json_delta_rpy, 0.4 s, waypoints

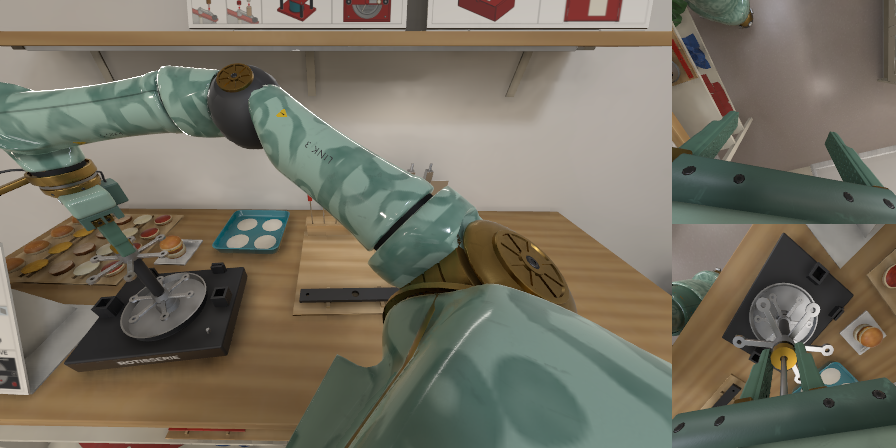R 590 -131 1149, 0 0 -100, 100 -7 0, 29. L 450 601 1245, 0 0 -100, -1 100 0, 110. Base. Head -59 38. Camera 96 -74 1432, 40 -68 -61, -86 -51 0

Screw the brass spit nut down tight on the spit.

{"right": {"position": {"x": -0.4, "y": -0.4, "z": 0.5}, "rotation": {"roll": 0.0, "pitch": 0.0, "yaw": -1.5}, "grip": 0.00}, "left": {"position": {"x": 0.0, "y": -0.1, "z": 0.1}}, "base": {"forward": 0.0, "left": -0.1, "turn_left": 0.0}, "head": {"pan": 0.1, "tilt": 0.0}}
